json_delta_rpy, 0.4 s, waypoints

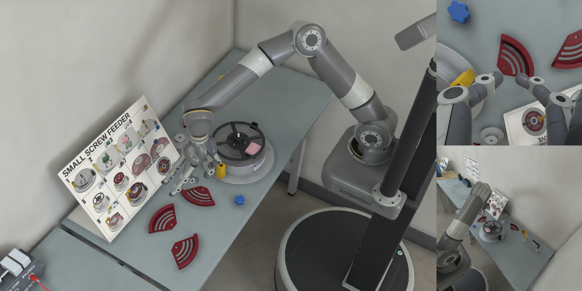R 502 374 103, -5 5 -100, 47 88 2, 18, tips 0 -22 176, 30 121 161, 0 20 178, -30 121 160. Base. Camera -129 1231 1415, 37 -57 -74, -84 -55 0

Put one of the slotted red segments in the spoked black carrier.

{"arm": {"position": {"x": -0.3, "y": 40.5, "z": -18.0}, "rotation": {"roll": -1.1, "pitch": -3.1, "yaw": 29.6}, "grip": 0.13, "thumb": {"thumb_x": 0.0, "thumb_y": -0.4, "thumb_z": 0.1}, "index": {"index_x": 0.0, "index_y": 4.3, "index_z": -4.3}, "middle": {"middle_x": 0.0, "middle_y": 0.1, "middle_z": 0.0}, "ring": {"ring_x": 0.0, "ring_y": 2.6, "ring_z": -2.6}}}
